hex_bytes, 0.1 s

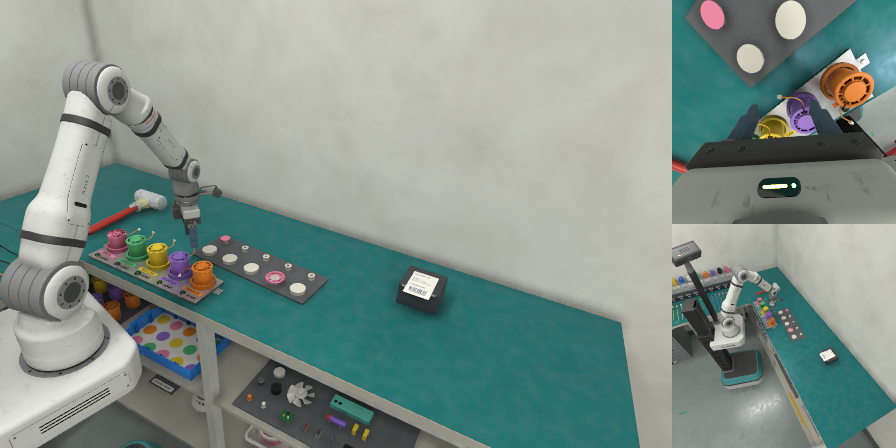R -398 696 1116, -1 100 0, 46 0 -89, 72. Base. Camera 807, 3 48 87, 100 -7 0

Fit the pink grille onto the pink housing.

9078E0834800800800576800800800
